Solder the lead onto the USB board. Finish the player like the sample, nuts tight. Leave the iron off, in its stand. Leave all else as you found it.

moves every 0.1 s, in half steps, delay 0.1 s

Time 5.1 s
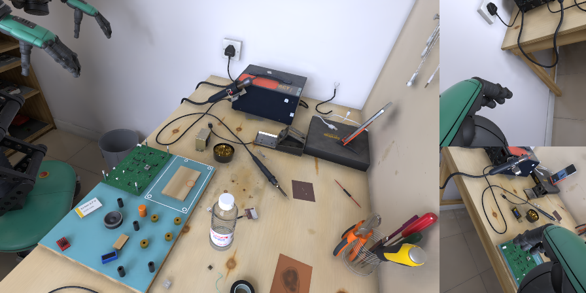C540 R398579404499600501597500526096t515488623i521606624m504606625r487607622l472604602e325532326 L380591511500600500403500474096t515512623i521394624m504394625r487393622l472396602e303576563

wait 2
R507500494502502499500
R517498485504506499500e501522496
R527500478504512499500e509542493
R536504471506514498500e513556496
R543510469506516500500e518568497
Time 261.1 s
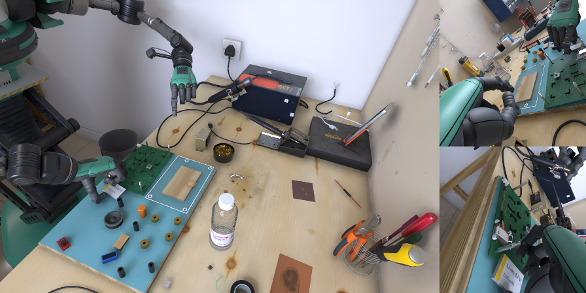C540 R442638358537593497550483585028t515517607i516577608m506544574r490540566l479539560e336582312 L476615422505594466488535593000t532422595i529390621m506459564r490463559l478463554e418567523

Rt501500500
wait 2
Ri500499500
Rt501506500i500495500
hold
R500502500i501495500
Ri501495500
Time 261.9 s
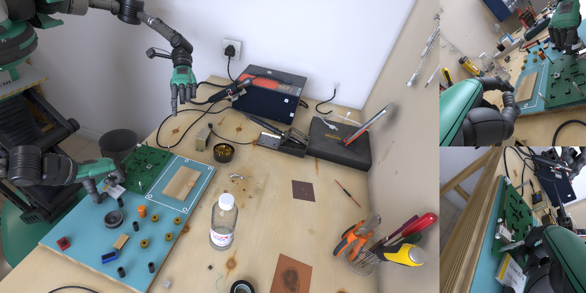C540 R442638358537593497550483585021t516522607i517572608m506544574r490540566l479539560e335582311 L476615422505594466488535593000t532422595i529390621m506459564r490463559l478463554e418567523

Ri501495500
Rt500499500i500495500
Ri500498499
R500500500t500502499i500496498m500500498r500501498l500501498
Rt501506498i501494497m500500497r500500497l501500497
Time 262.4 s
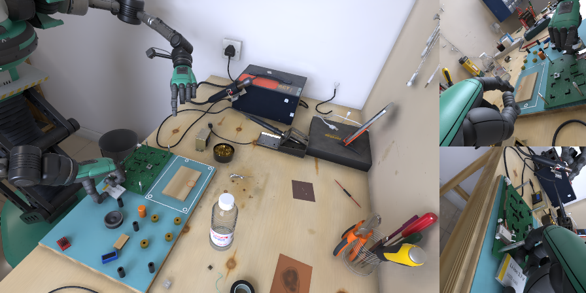C540 R442638358537593497550483585019t516522606i517568607m506544574r490540566l479539559e336583312 L476615422505594466488535593000t532422595i529390621m506459564r490463559l478463554e418567523

Rm500500497r500500497l501500497
Rt501506498i501494498m500500497r500500497l501500497
Rt501503499i501495499m500500497r500500497
Rt500502499i501496499m500500497r500500497l500500498
Rm500500497r500501497l500501498
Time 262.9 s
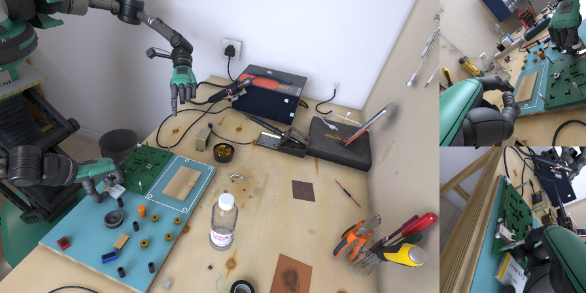C540 R442638358537593497550483585017t517523607i517568608m506544568r490540561l479539555e335582311 L476615422505594466488535593000t532422595i529390621m506459564r490463559l478463554e418567523

Rm500500497
hold
Rr500501499
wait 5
R503490503491504505500
R506482507483510507500
R511478511481518507500i500495499
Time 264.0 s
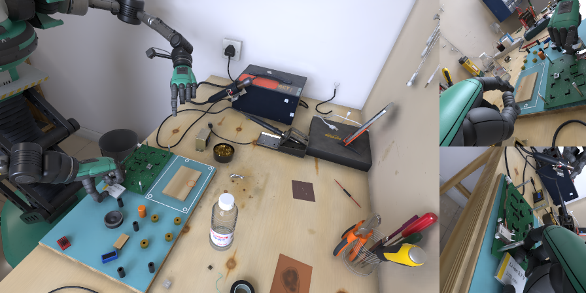C540 R442637359535593491553489584017t517524607i518568608m506544566r490541559l479540554e337581311 L476615422505594466488535593000t532422595i529390621m506459564r490463559l478463554e418567523

R516486512485524506500i500496499
R523490514490530507500
R526494518491536507500
R528496517493540506500i501495499e542512524
R526498518495540505500t500503498i501495498l500501499
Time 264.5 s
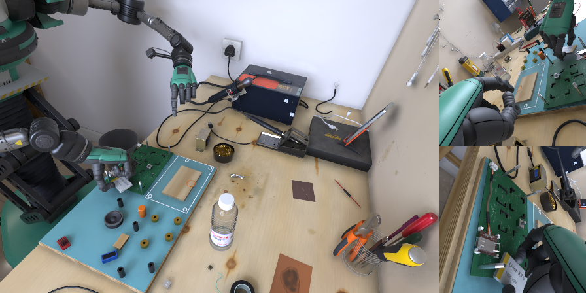C540 R447635362524594474574500567017t517524607i517568608m506544566r490541559l479540554e346583315 L476615422505594466488535593000t532422595i529390621m506459564r490463559l478463554e418567523

R525496516495538505500m500501499r499501499
R523498516495538504500l500501499
R520498511496540501500t499502499
R515500510498540501500
R513498509500540500500i500496499
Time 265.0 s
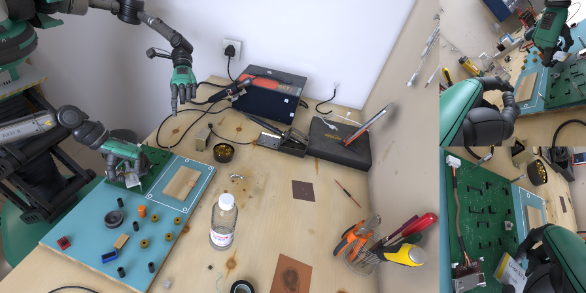C540 R452634365510593465592504538018t517524607i517568608m506545565r490542558l478542553e355587323 L476615422505594466488535593000t532422595i529390621m506459564r490463559l478463554e418567523

R510500507500538500500m500500501
R510500507498538501500
R510502507498540501500t500502498r500500501l501499501
R513500509499540498500
R512500507499538498500
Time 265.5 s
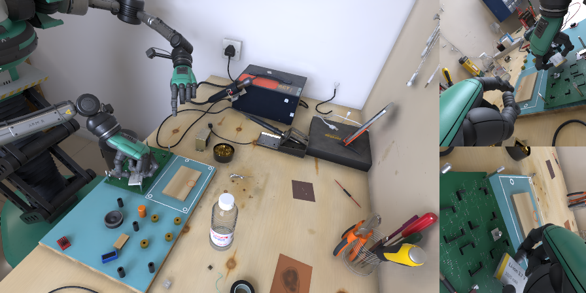C540 R454635366498593464600505508018t516524607i517568608m506545566r490542558l479541553e361590330 L476615422505594466488535593000t532422595i529390621m506459564r490463559l478463554e418567523

R510500506500538500500
R509502504498538501500
R509504504498538501500e530498533
R507506502500532500500
R504504501500520500500
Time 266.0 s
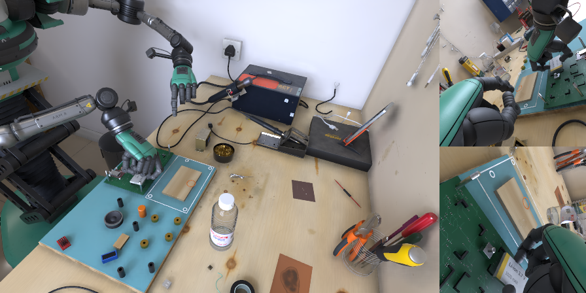C540 R457636367486593466596505472018t517524607i517568608m506545566r490542559l479541553e369591341 L476615422505594466488535593000t532422595i529390621m506459564r490463559l478463554e418567523

R500502500
hold
hold
R501500504
R504500505
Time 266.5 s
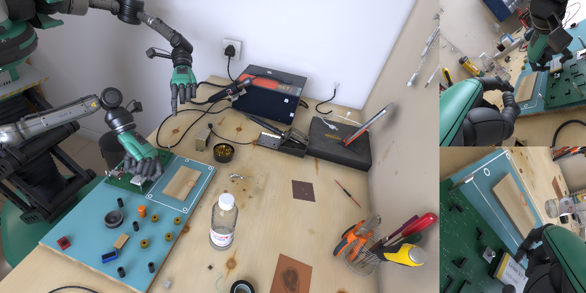C540 R457636368484593467595505469018t517524607i517568608m506545566r490542559l479541553e370592342 L476615422505594466488535593000t532422595i529390621m506459564r490463559l478463554e418567523

R503502503
R501502502
hold
R500500500
hold
hold
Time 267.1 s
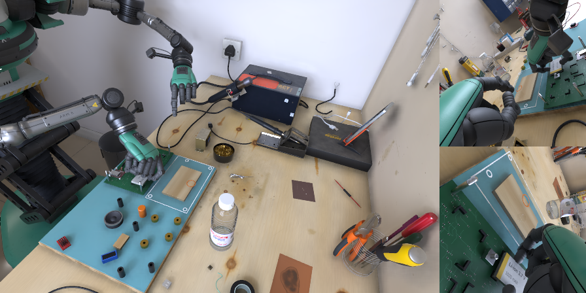C540 R457637368484593467595505469018t517524607i517568608m506545566r490542559l479541553e370592343 L476615422505594466488535593000t532422595i529390621m506459564r490463559l478463554e418567523

R500500500
R501502502
R501504502
R500504500
hold
hold
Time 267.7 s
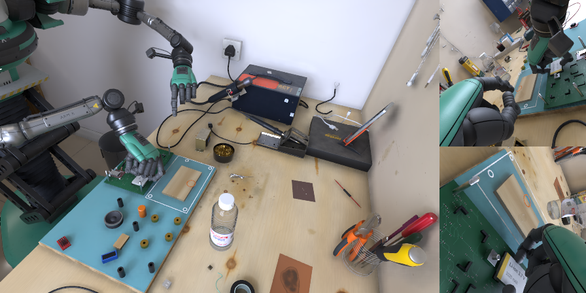C540 R457637368485593467595505469018t516524607i517568608m506545566r490542559l479541553e370592343 L476615422505594466488535593000t532422595i529390621m506459564r490463559l478463554e418567523

R498502501
Rt500501499i501496499
Ri500499500
Rt500499500i500501500
Rt500498500
Rt500498500i500502500
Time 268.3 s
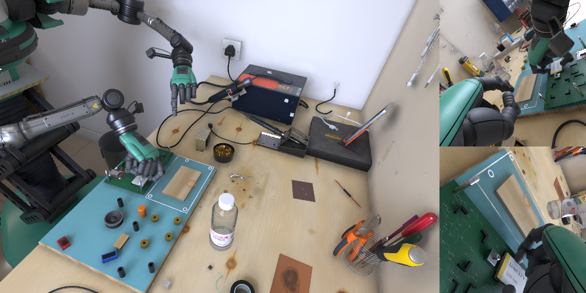C540 R457637368485593467595505469019t516523607i517569608m506545566r490542559l479541553e370592343 L476615422505594466488535593000t532422595i529390621m506459564r490463559l478463554e418567523

Rt500497500i500503500
R500502500i499505501
hold
Ri499505501
R499496498
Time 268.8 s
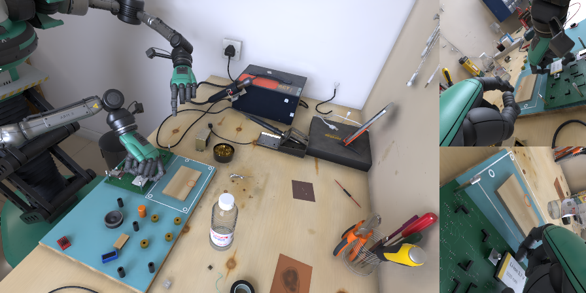C540 R457638368485593467595505469023t516520607i517572607m506545566r490542559l479541553e370592343 L476615422505594466488535593000t532422595i529390621m506459564r490463559l478463554e418567523

R499490498
R501478498
R501470502i500499500m500499503r500500502l500500502
R501476502m500499505l500499504
Rm500500506l500499504
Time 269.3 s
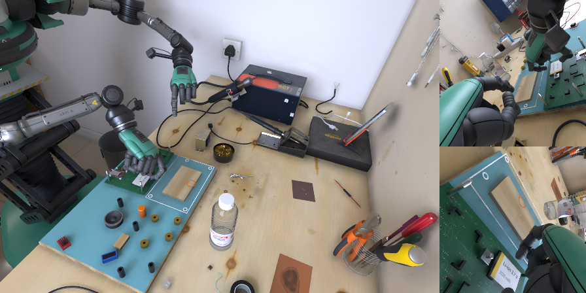C540 R457633368485593467595505469025t516520607i516575608m506544567r490542560l479540555e371591342 L476615422505594466488535593000t532422595i529390621m506459564r490463559l478463554e418567523

Rm500500505r500500502l501499503
Ri500499499l500500502
R498494499t500497500i500503499m500500502r500500502
R496470495507496494500t499491506i499509506m500500501r500500502l500500501
R495446489512490490500t499490509i499509509
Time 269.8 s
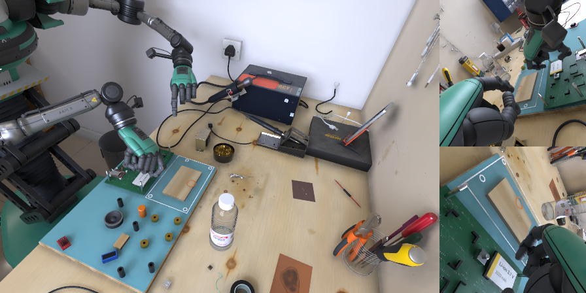C540 R457632368485593467595505469027t517518607i516576608m506544574r490542563l478540559e370591341 L476615422505594466488535593000t532422595i529390621m506459564r490463559l478463554e418567523

R492432486516488489500i499507507
R492436488514488490500t499497503r500499501
R496458493510492493500
Rr500499501
Rr500499501
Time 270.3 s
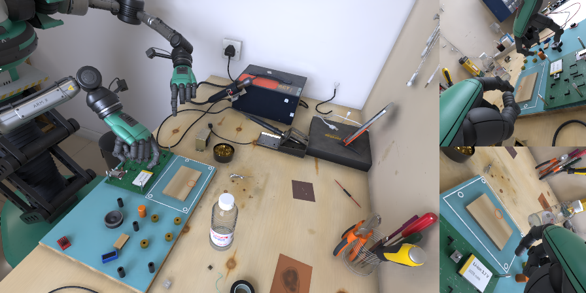C540 R456619366495597477598500478040t515509615i515585616m506544574r490541565l478539559e366589334 L476615422505594466488535593000t532422595i529390621m506459564r490463559l478463554e418567523

hold
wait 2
Rt500499501i500501501
Rt501495504i500506505
Rt503488508i500513508
Rt500484507i500516506
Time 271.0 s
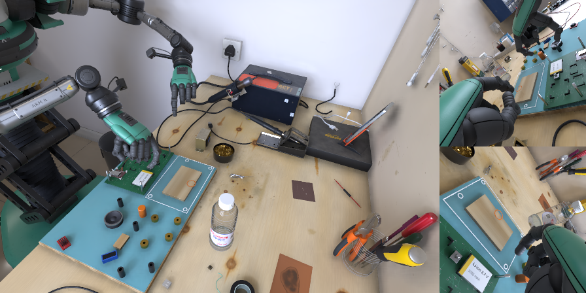C540 R456619366495597477598500478050t516503620i515593622m506544574r490540566l478539559e366589334 L476615422505594466488535593000t532422595i529390621m506459564r490463559l478463554e418567523

Rt498486503i501512502
Rt500492500i500506499
Rt499495499
Rt500497500i500501500
hold
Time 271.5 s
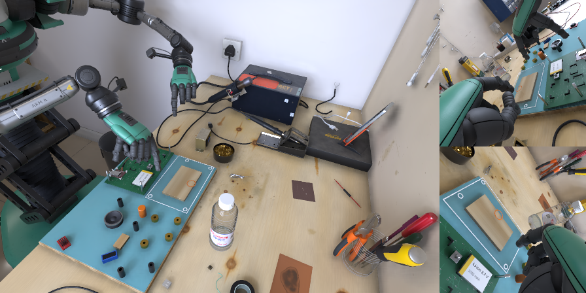C540 R456619366495597477598500478072t515488623i515606623m506544574r490540566l478539559e366589334 L476615422505594466488535593000t532422595i529390621m506459564r490463559l478463554e418567523

hold
hold
R486502479502488501500t500511502i500495502e476494473
R470504460505474503500t500516502i500490502e451494449
R460506445509466502500t500515501i500489501
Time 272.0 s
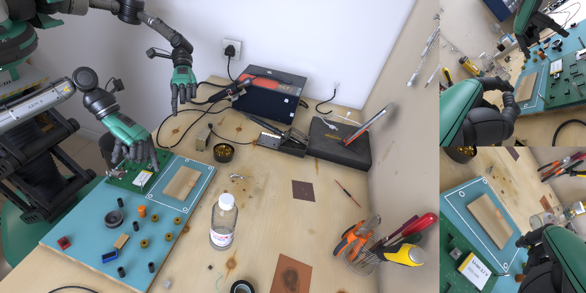C540 R454619362496597478599501486060t515497625i515600625m506544574r490540566l478539559e362588329 L476615422505594465488535593000t532422595i529390621m506459564r490463559l478463554e418566523

R457506443509462502500t500510500i500488500
R459504441509460504500t500509500i500490500
R459506441509460504500t500512500i500489500
R457506441511462503500t500512500i500489500
R459506441511462503500t500510500i500489500
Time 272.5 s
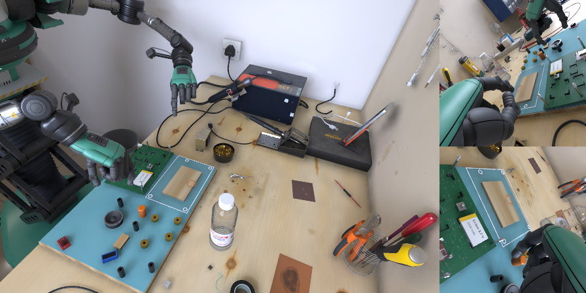C540 R444621348500599485598503520033t515515625i515581626m506544574r490540566l478539559e343586316 L476615422505594465488535593000t532422595i529390621m506459564r490463559l478463554e418567523

R459506441509462504500t500509500i500488500
R459506441509462504500t500508500i500489500
R459506443509460504500t500503499i500495499
R459506443509460504500i500498500
R459504443509460504500t500501499i500497499
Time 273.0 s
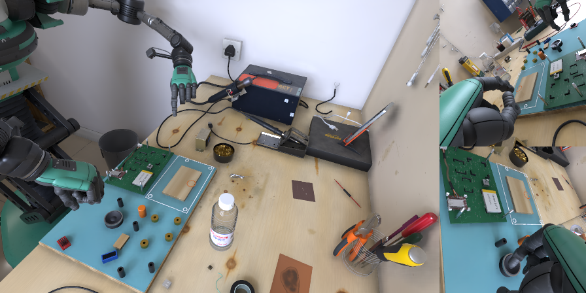C540 R434623333501600493585503552017t515524624i515569625m506544574r490540566l478539559e331580310 L476615422505594465488535593000t532422595i529390621m506459564r490463559l478463554e418567523

R459506443509462504500t500507499i500493499m500500499r500500499l501500499
R462506446509464502500t500499500i499500500m500500501r500500501l501500500
R468506453507468502500t500502500i500497500m500499500r500501500
R480502472505480503500t500499501i500503501m500500501r500500501
R493500490502492501500t500502500i500497500r500500499
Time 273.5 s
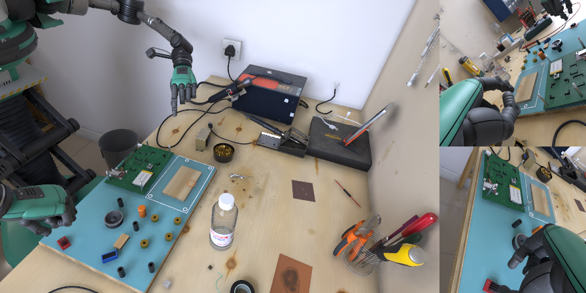C540 R425625321500600500568500574013t515527624i515565625m506543574r490541566l479539559e328579308 L476615422505594466488535593000t532422595i529390621m506459564r490463559l478463554e418567523

Rt500500501i500502500r500499500
hold
Rt500499500r500500501
hold
R500510500500498500500
R503532495
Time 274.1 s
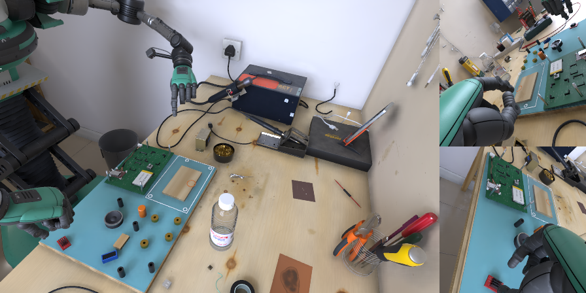C540 R425625321500600500567500574014t515526624i515567625m506544575r490540566l479539559e328579308 L476615422505594466488535593000t532422595i529390621m506459564r490463559l478463554e418567523

R502546493500498500500
R503548495
R501534498
R500518500
hold
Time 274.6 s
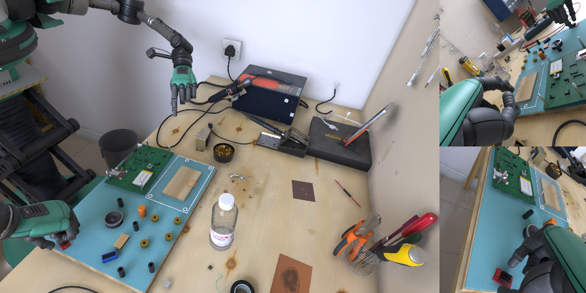C540 R426634320500600500566500575014t515526624i515567625m506544575r490540566l479539559e330582310 L476615422505594466488535593000t532422595i529390621m506459564r490463559l478463554e418567523

hold
hold
Rt500505500i500496500
hold
Ri500496500
Rt500504500i500496500
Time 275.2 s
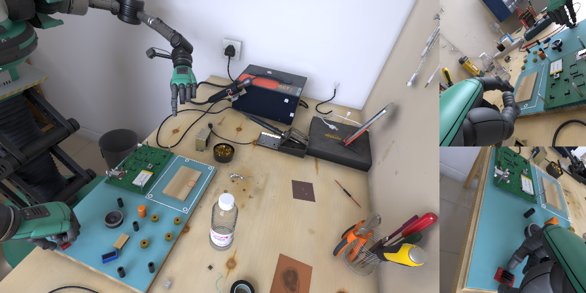C540 R426635320500600500566500575008t515530624i516564625m506544574r490540566l479539559e330582310 L476615422505594466488535593000t532422595i529390621m506459564r490463559l478463554e418567523

Ri500496500
Rt500504500i500496500
Rt500504500i501495500
Rt500504500i501495500
Rt500501499i500498499
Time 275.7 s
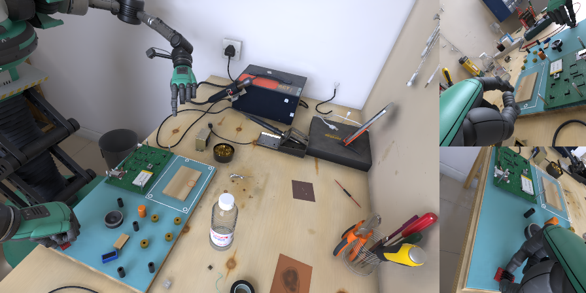C540 R426635320500600500566500575002t515535625i516559626m506544574r490540566l479539559e330582310 L476615422505594466488535593000t532422595i529390621m506459564r490463559l478463554e418567523

Rt500505498i500495498m500500499r500500499
Rt501510496i501491496m500500497r500500497l500500497
Rt501511496i502490496
Rm500500497r500500497
Rt501510497m500500497r500500497l501501498
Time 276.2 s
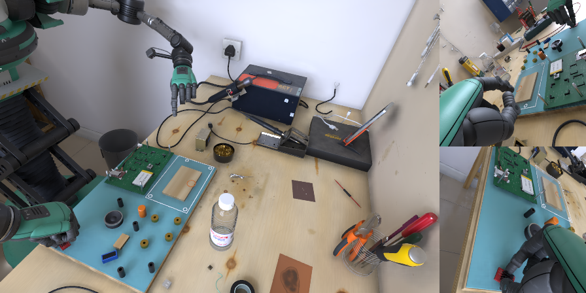C540 R426635320500600500566500575000t515536624i516557625m506544572r490540564l479539557e330582310 L476615422505594466488535593000t532422595i529390621m506459564r490463559l478463554e418567523

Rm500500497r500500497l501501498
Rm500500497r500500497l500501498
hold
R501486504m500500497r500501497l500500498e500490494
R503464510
